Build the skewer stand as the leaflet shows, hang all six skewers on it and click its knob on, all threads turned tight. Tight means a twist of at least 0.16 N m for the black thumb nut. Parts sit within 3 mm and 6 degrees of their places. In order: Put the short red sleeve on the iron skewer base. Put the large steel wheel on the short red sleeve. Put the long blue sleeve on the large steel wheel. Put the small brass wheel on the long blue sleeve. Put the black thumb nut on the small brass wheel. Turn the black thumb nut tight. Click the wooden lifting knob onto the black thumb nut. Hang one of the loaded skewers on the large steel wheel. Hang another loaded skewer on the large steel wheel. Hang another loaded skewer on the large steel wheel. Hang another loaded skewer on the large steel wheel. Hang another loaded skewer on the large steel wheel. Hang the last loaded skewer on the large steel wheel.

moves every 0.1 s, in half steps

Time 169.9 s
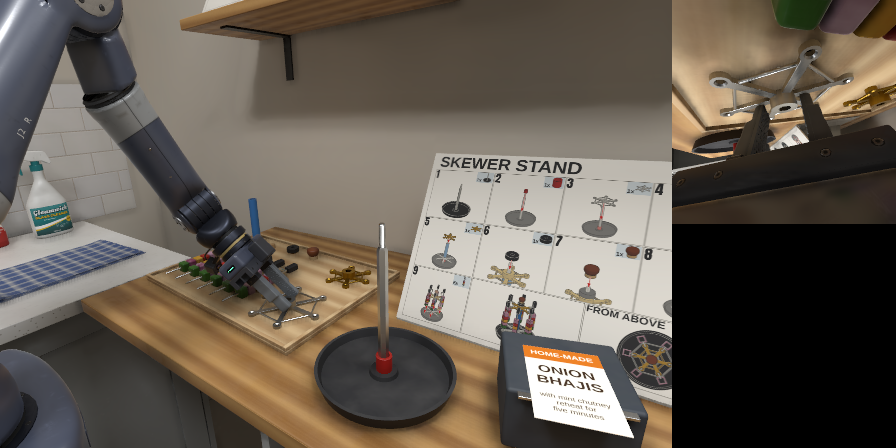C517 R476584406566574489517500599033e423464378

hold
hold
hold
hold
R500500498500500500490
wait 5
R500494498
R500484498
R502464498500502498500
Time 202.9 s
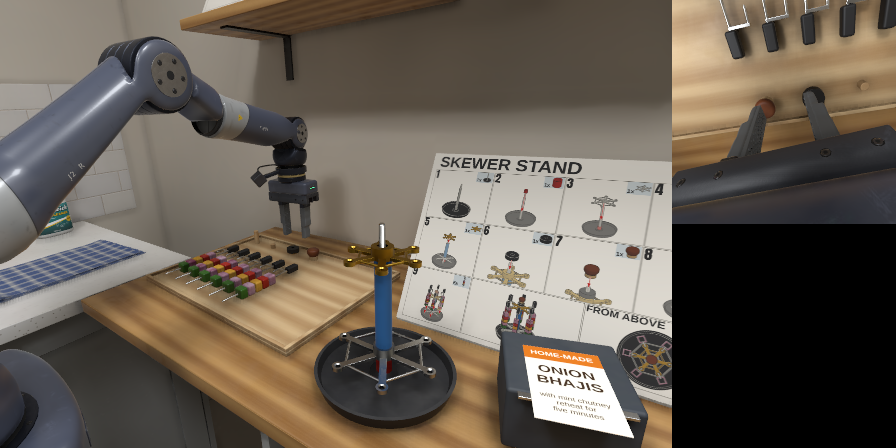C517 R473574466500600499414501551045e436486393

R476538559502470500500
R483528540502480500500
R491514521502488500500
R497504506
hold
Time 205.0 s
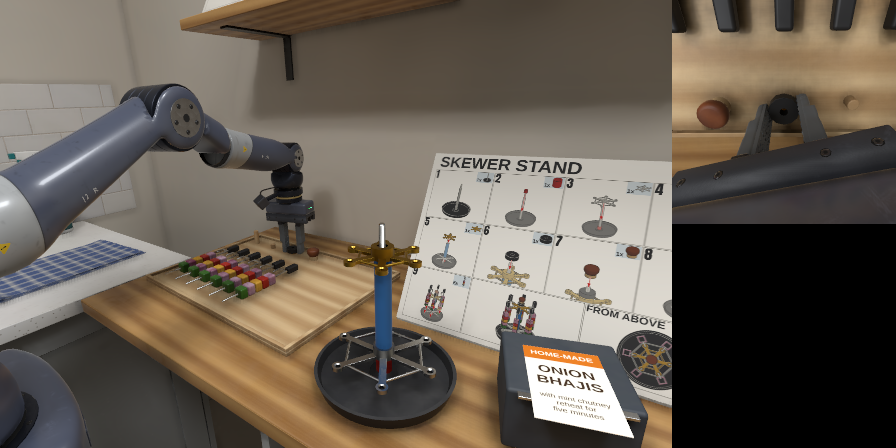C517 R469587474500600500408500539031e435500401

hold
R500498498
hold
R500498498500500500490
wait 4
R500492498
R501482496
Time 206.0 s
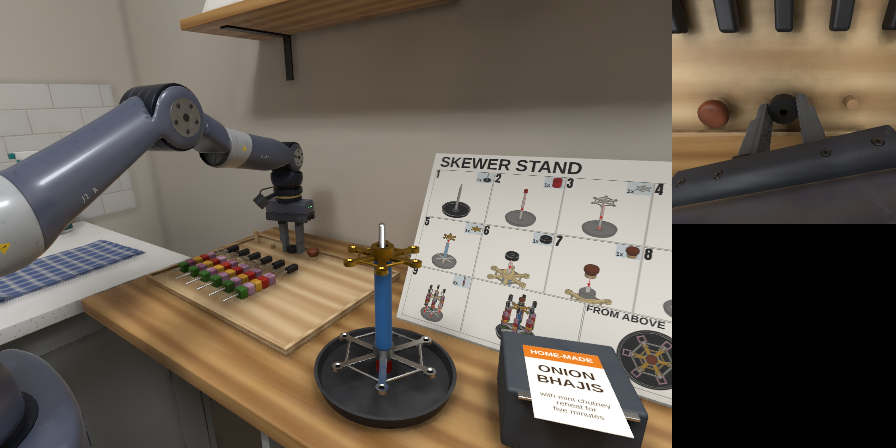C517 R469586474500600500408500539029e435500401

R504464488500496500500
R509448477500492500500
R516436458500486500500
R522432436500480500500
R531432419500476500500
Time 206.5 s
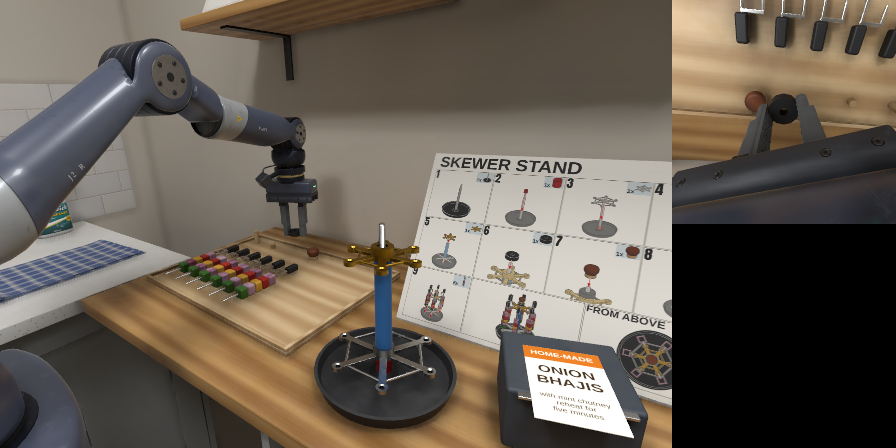C517 R473571464500600500404500527029e435487394

R532436411500474500500
R535440406500472500500
R535442406498472500500
R535444406498472500500
R535446406498472500500
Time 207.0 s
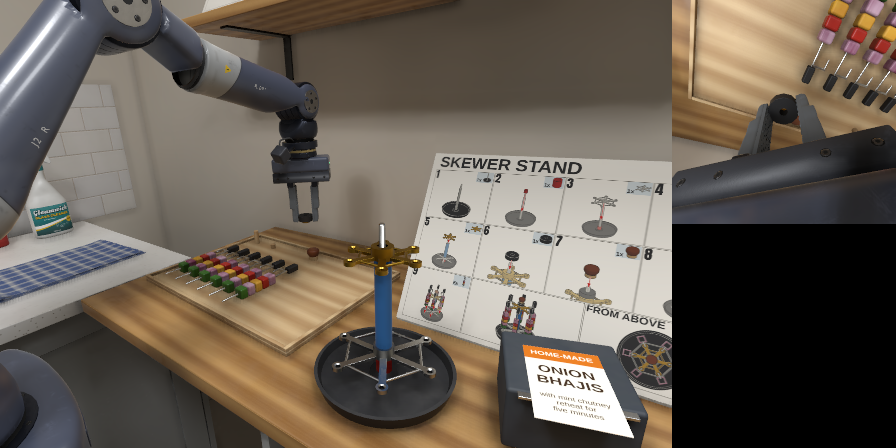C517 R483555439500600500400500501029e435468376

R535448404498470500500
R533448403500472502500
R533450403500472502500
R535452404498472500500
R535452404498472500500
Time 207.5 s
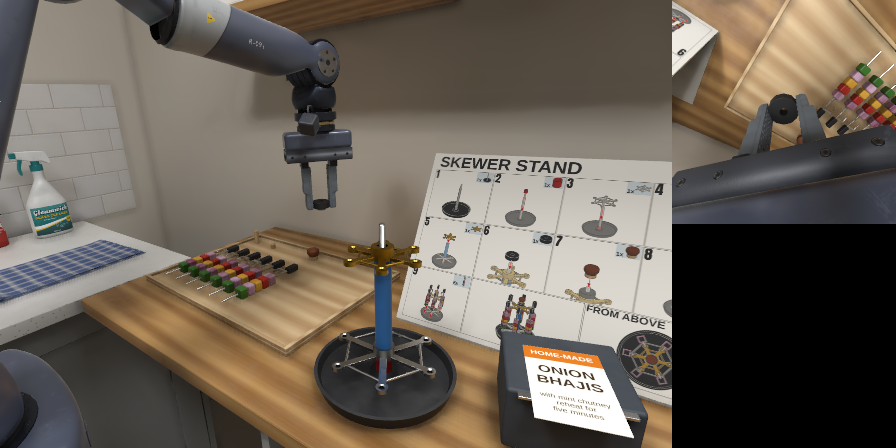C517 R492543416500600500403500477029e434457359

R535452402500472500500
R535456402500472500500
R535458402498472500500
R537460400498472500500
R537464400500472500500
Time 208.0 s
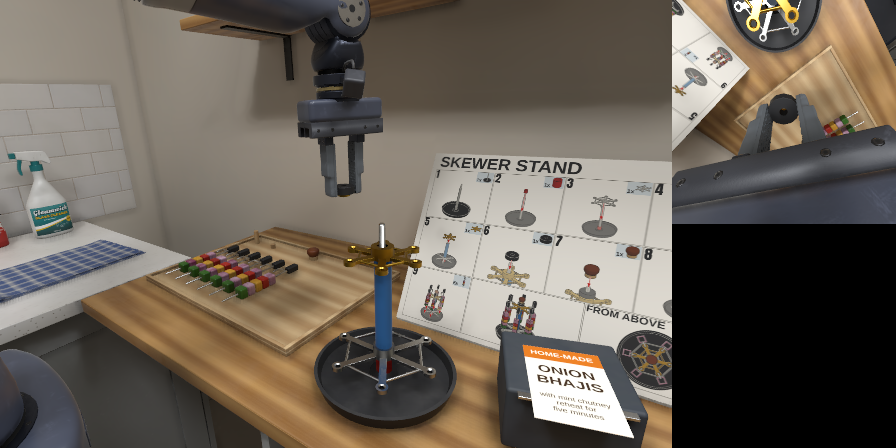C517 R504530386500600500414500449029e432451345

R537474400500472500500
R535482402498472500500
R532498411498474500500
R528512425498476498500
R519520448500482498500
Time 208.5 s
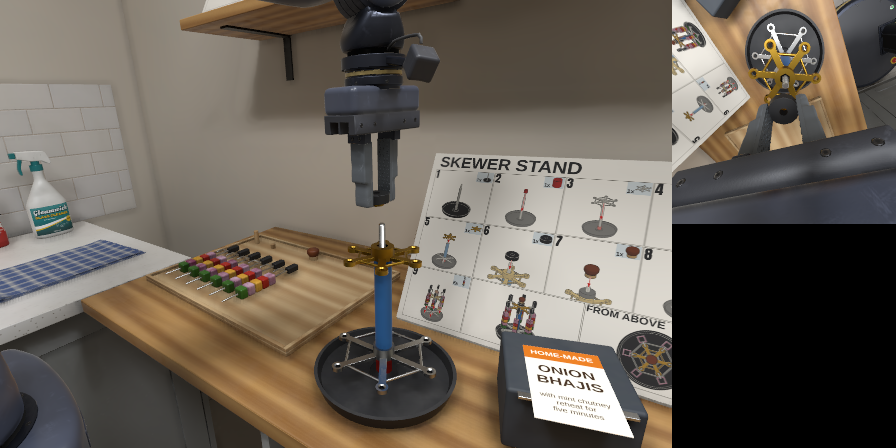C517 R513529363500600500429500430029e434450336

R510518471500490500500
R504510486
hold
hold
R498500500
R498500500500498500500
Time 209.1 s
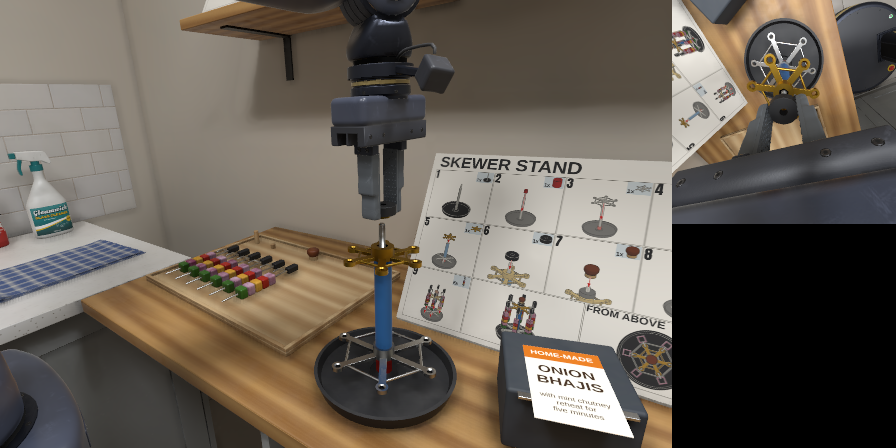C517 R514531360500600500431500428029e435450335

R498502500
R498504502
R498508502
R498514502
R498520500
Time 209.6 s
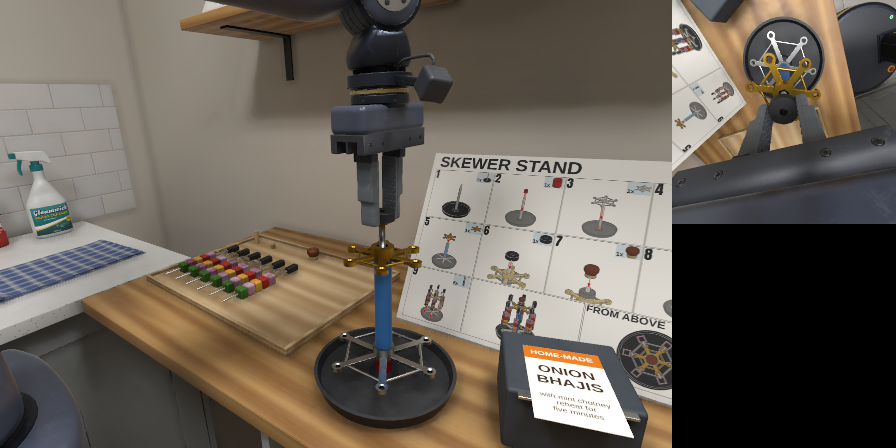C517 R514534361500600500431500427029e435451336

R500522500
R500522500
R498518500
R498512500
R500506498
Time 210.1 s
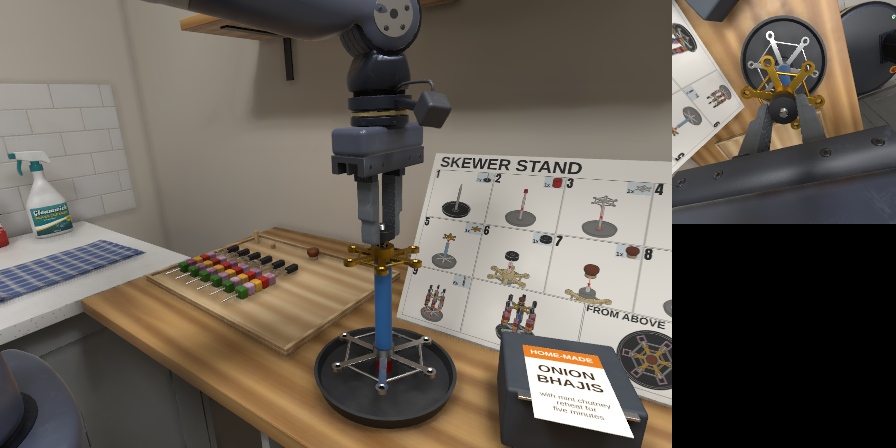C517 R514539361500600500431500427029e437451336

R500502498
hold
hold
R500500500500522500500
R500500500500560498500
R500500500500584498500
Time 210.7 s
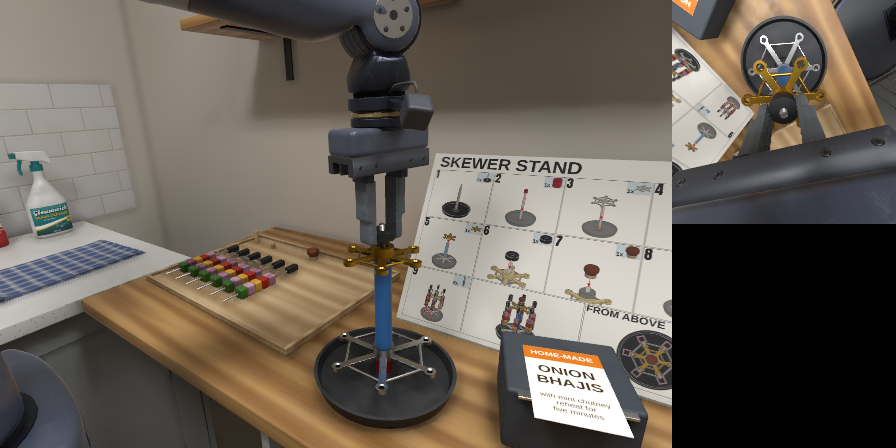C517 R514539361500600500413500450029e437451336

R500500500500592500500
R500500500500592500500
R500500500500592500500
R500500500500592498500
R500500500500592498500
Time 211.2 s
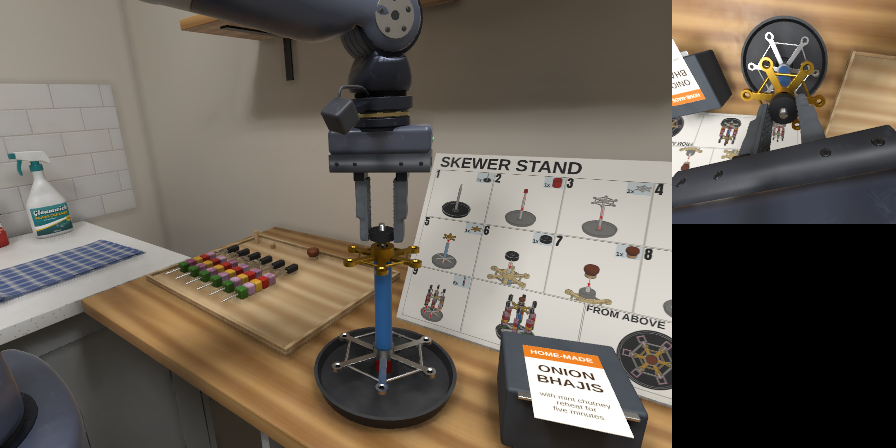C517 R514539361500600500406500535029e437452336

R500500498500592498500
R500500498500592498500
R500500498500592500500
R500500498500592500500
R500500498500592498500
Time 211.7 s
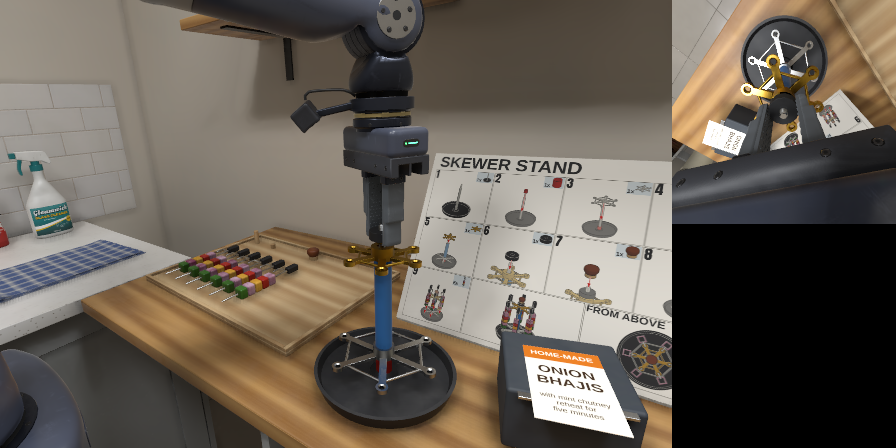C517 R514539360500600500466500594029e437452336

R500500498500592498500
R500500498500592500500
R500500498500594500500
R500500498500594498500
R500500498500592498500
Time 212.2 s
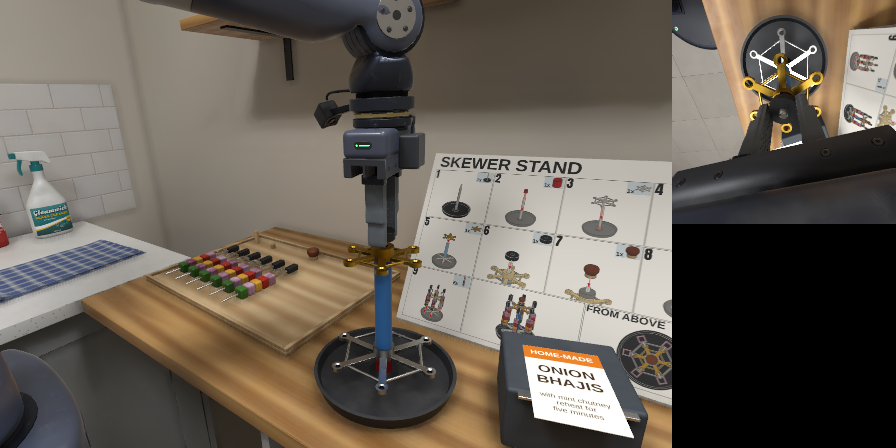C517 R514539360500600500551500586029e437452336

R500500498500592498500
R498500498500592498500
R498500498500594498500
R498500500500594498500
R498500500500592498500
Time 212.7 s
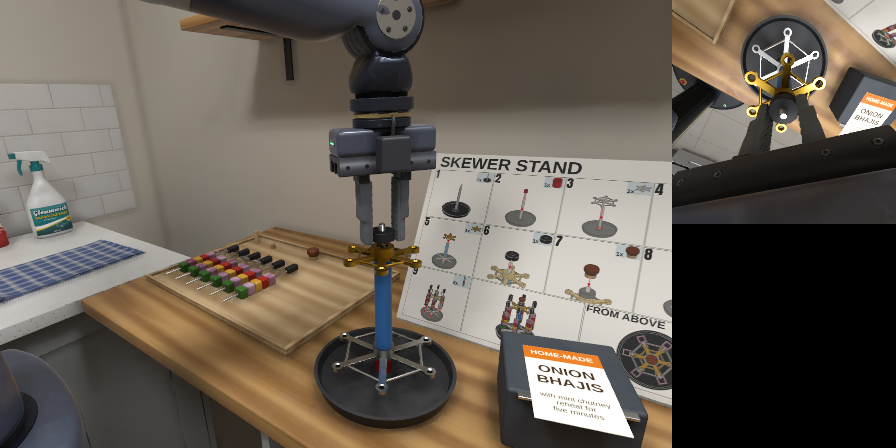C517 R514539360500600500599500516029e437452336

R498500500500592498500
R500500500500594498500
R500500500500594498500
R500500500500592500500
R500500500500592500500
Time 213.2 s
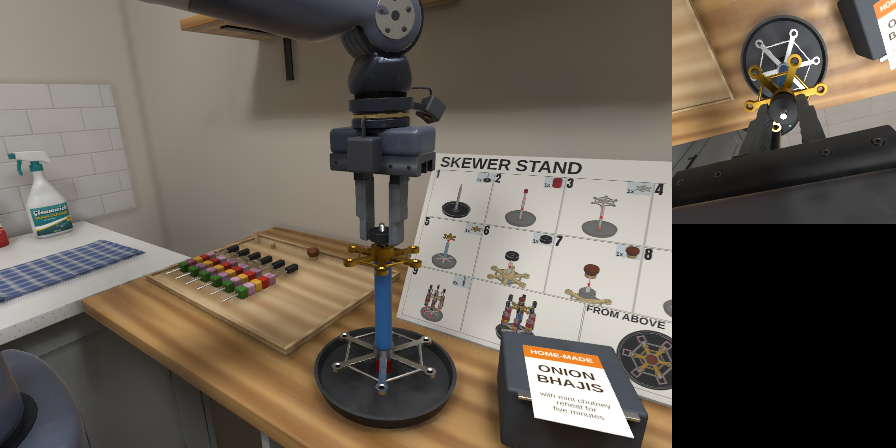C517 R514539360500600501575501434029e437452336

R500500500500588498500
R500500500500558498500
R500500500500522500510
R500500500500504500509
hold
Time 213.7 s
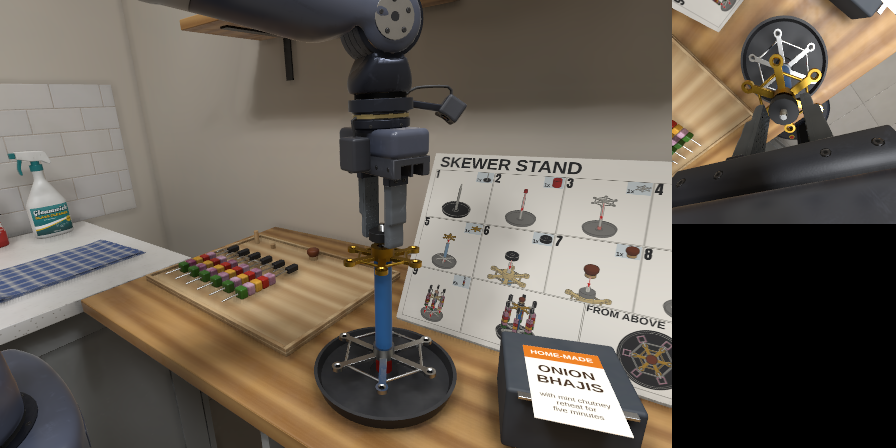C517 R514539360500600501548501412038e437451336

hold
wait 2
R498500498500482500508
R498500498500444500500
R498498500500416500500
R500498500500408500500
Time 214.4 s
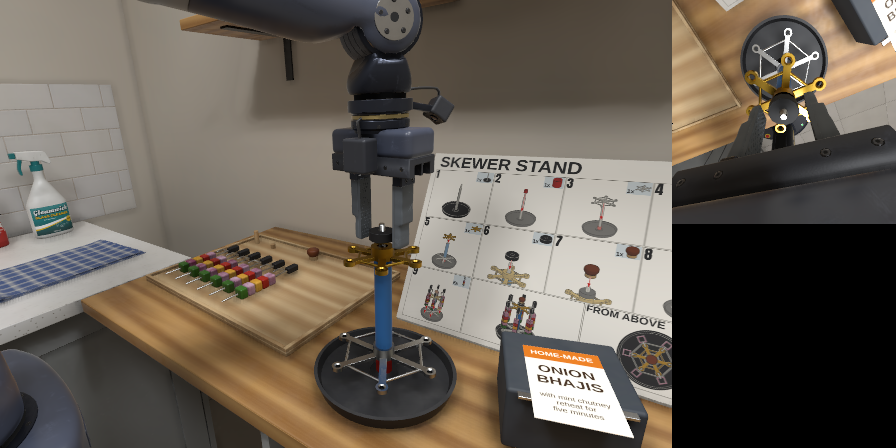C517 R514539360500600501577501436046e437451336

R500498500500406500500
R498500498500406500500
R498500498500404498500
R500498500500406498500
R500498500500406500500
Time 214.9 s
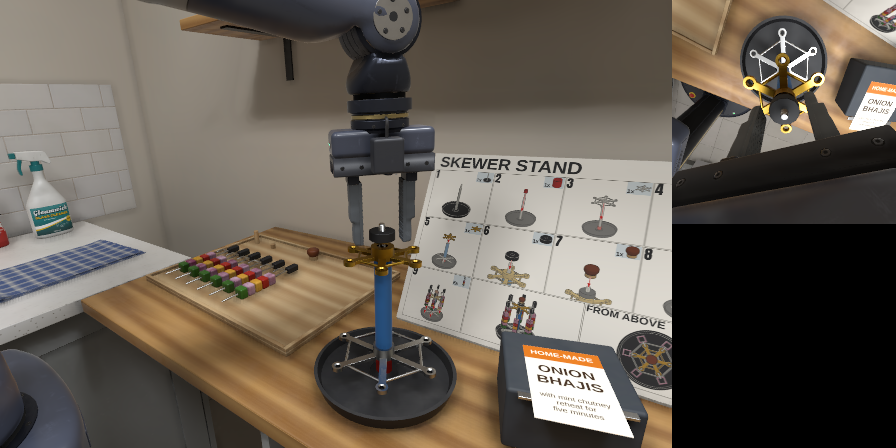C517 R514539360501600501598499520046e437451336

R498500500500406500500
R498500498500406500500
R498498498500406500500
R500498500500406500500
R500498500500406500500
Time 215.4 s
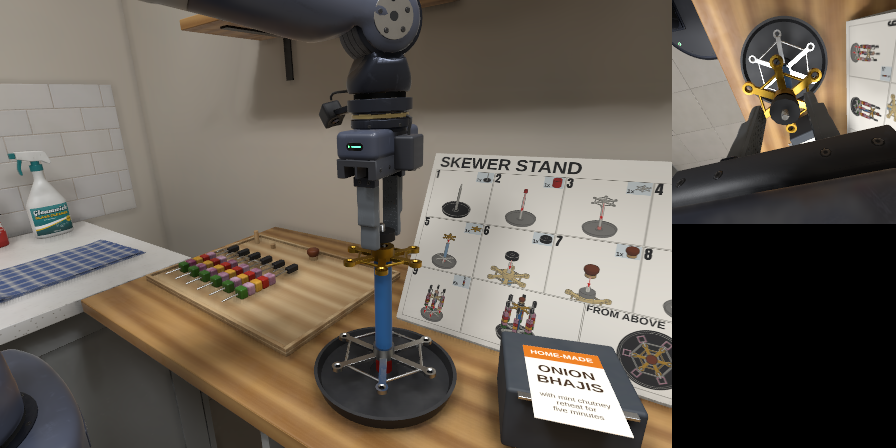C517 R514539360500600501554499584046e437451336

R498500500500406500500
R498500498500406500500
R498498498500406500500
R500498500500406500500
R500500500500406500500
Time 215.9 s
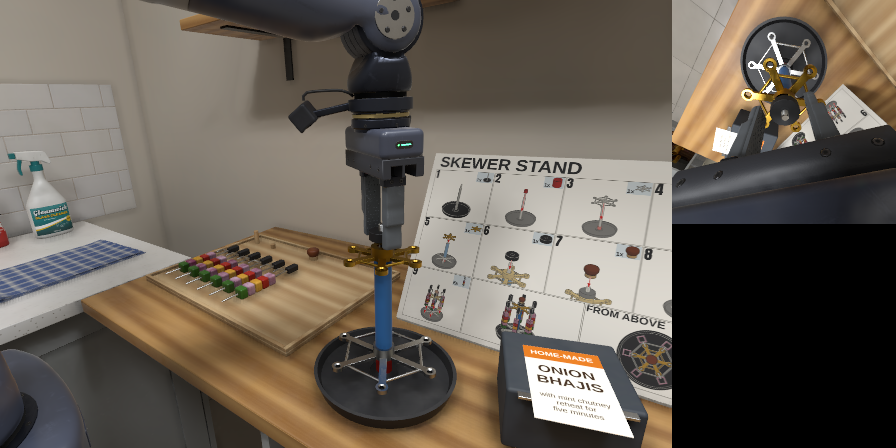C517 R514539360500600501460499592046e437451336

R498500500498406500500
R498498498500406498500
R498498500500406498500
R500500500500406500500
R500500500500406500500
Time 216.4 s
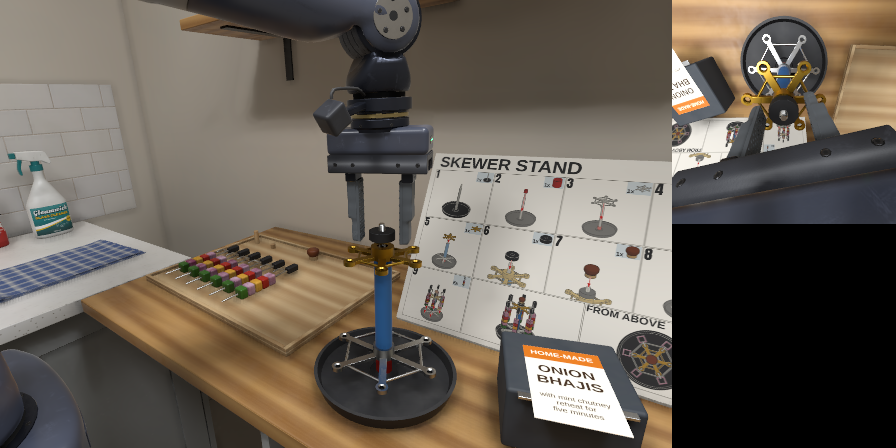C517 R514539360500600501403500526046e437451336

R498498498500406500500
R498498498500406500500
R498500500500406500500
R500500500500406500500
R500498500500406500500
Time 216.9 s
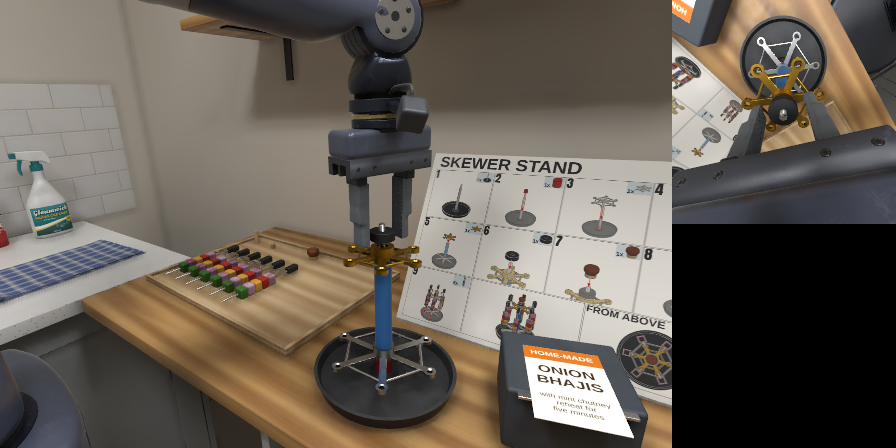C517 R514539360500600501419500441046e437452336

R500498498500406500500
R498500498500406498500
R498500500500406498500
R498498500500418500478
R498498500500454500500
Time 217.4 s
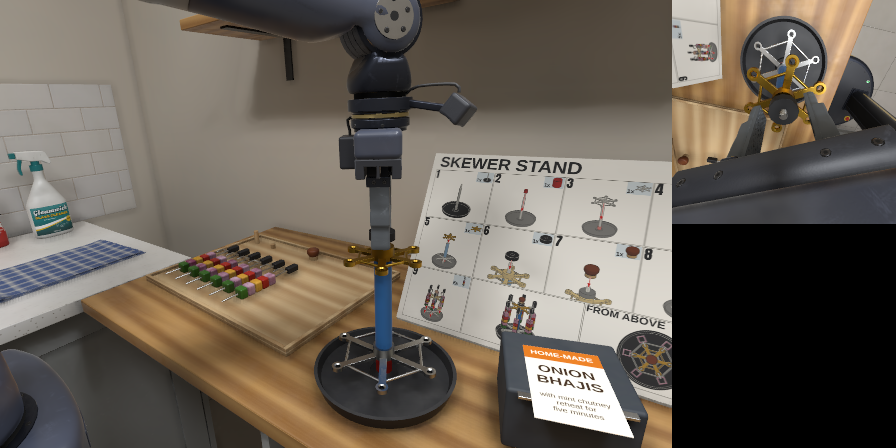C517 R514539360500600500485500401046e437451336

R500500498500484500500
hold
hold
hold
R500498498500514500500
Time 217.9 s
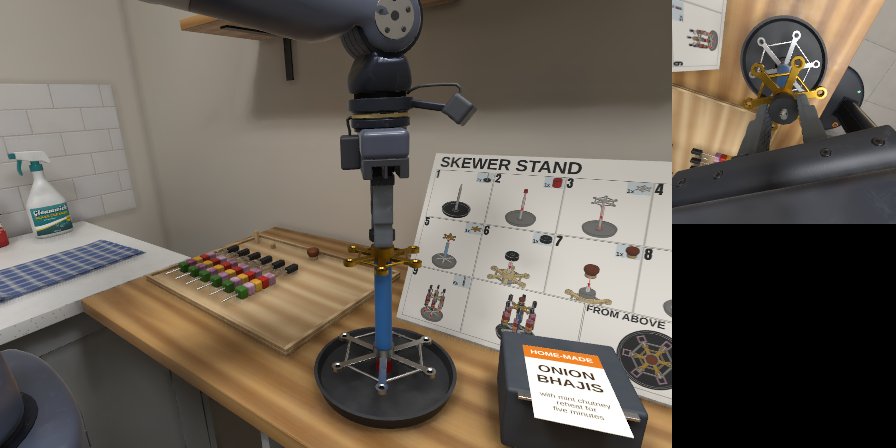C517 R514539360500600501498501400030e437451336

R498498498500548500490
R498498498500580500500
R498498498500594500500
R498498498500596500500
R498498498500594500500
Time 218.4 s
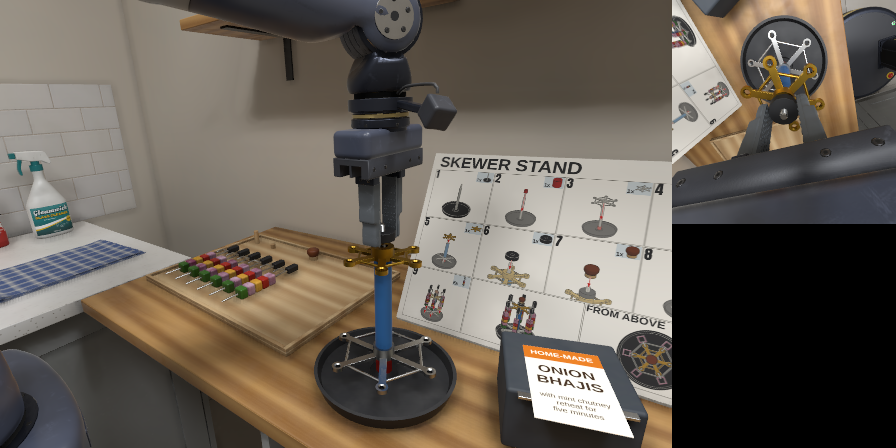C517 R514539360500600501429500429030e437451336

R498498498500594500500
R498498498500596500500
R498498498500596500500
R498498498500596500500
R498498498500594500500
